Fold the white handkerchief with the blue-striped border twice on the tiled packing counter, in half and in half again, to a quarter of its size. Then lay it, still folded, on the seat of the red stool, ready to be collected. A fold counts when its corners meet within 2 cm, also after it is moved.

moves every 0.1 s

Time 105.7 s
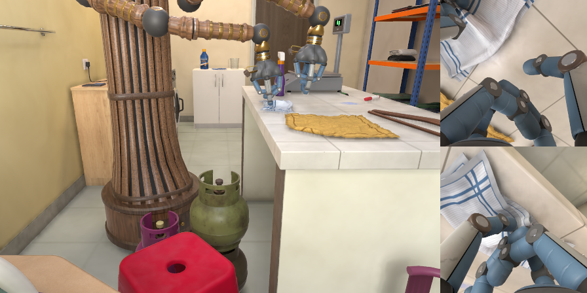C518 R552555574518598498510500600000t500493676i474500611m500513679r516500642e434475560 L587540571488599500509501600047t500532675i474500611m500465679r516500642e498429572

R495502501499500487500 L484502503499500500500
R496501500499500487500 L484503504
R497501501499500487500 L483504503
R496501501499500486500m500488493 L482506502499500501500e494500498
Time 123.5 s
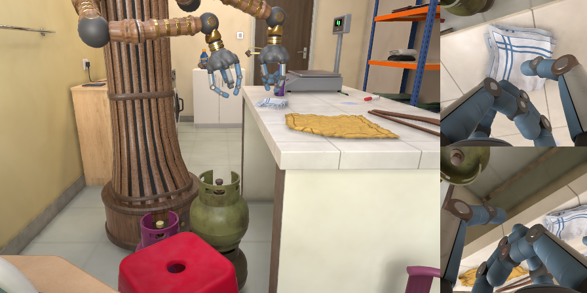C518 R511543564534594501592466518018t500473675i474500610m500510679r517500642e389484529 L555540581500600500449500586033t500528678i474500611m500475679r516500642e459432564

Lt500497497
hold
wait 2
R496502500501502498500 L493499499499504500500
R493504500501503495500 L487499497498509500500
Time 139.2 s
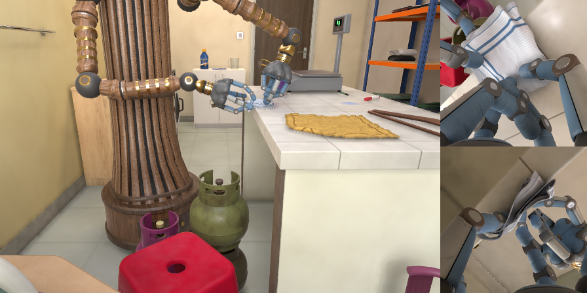C518 R531555577595531501531405500015t500483679i646500657m500517679r354500658e361535568 L549556581466594494497505600010t500524674i474500611m500494676r516500642e482442567

Rt500505500m500494500
Rt500505500m500494500
Rt500505500m500494500
Rt500505500m500493499
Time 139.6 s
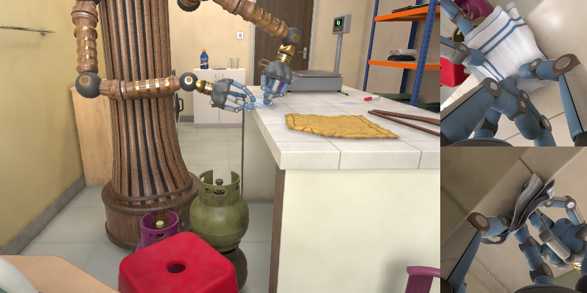C518 R531555577595531501531405500002t500489679i646500657m500511680r354500658e361535568 L549556581466594494497505600010t500524674i474500611m500494676r516500642e482442567

Rt500506500m500492501
Rt500506499m500492500
Rt500508500m500491498
Rt500509495i499500501m500485493r501500501
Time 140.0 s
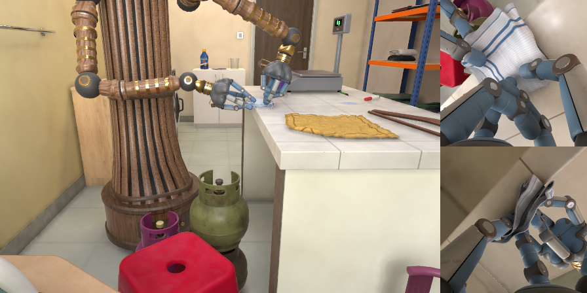C518 R531555577595531501531405500001t500491682i646500657m500512684r354500658e360535568 L549555581466594494497505600010t500524674i474500611m500494676r516500642e482442567

Rt500518488i496500503m500469483r506500505
Rt500526481i492500507m500456472r508500506
Rt500529480i492500506m500454469r508500506
Ri492500506r508500506
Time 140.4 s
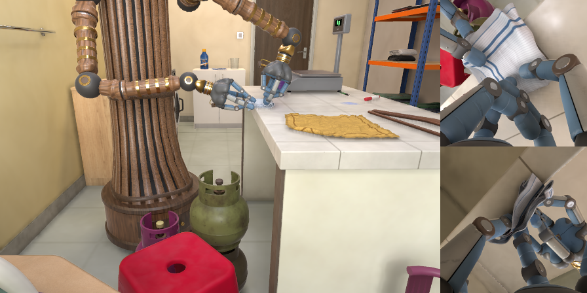C518 R531555577595531501531405500000t500490682i638500664m500509683r362500664e361535568 L549556581466594494497505600010t500524674i474500611m500494676r516500642e482442567

Ri492500506r508500505
Ri492500505m500456470r508500505
Ri492500505r508500505
Ri492500505r507500504 L499493500
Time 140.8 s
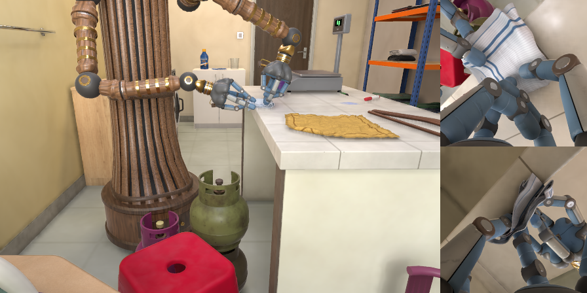C518 R531555577595531501531405500000t500490682i629500670m500509683r371500669e361535568 L549556581466594494497505600010t500524674i474500611m500494676r516500642e482442567

Ri492500505r507500504 L499481500e499488499
R499500501i492500504r507500504 L500470501e500480500
R497498501r506500503 L502463501
R494494502i496500502r506500503 L507463501
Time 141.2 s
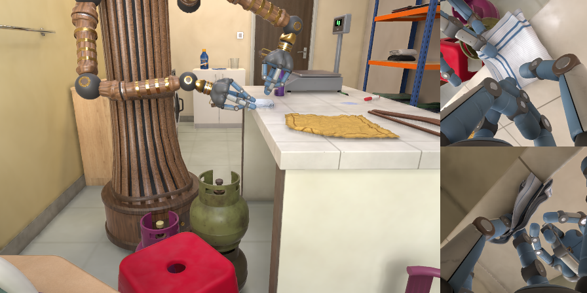C518 R531555577595531501531405500000t500490682i619500675m500508683r380500674e360537568 L550542580467594494497506600012t500525675i474500611m500493677r516500642e480434566

R494493501i496500502r505500503 L506478501
R497497501 L502494501500500501500
hold
hold
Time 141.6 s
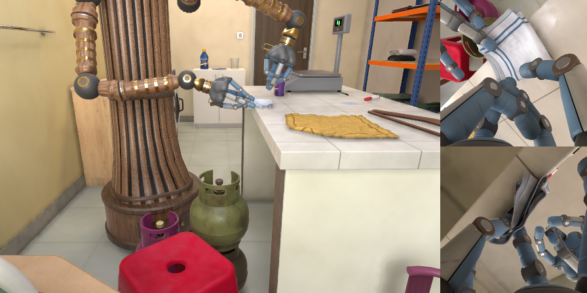C518 R530553577595531501531405500000t500490682i616500677m500508683r384500677e359536568 L552539581466594494497506600012t500525675i474500611m500493677r516500642e481432567

Ri499500500
R497498501 L500496501
R494495500 L504488501
R491491500 L509480500
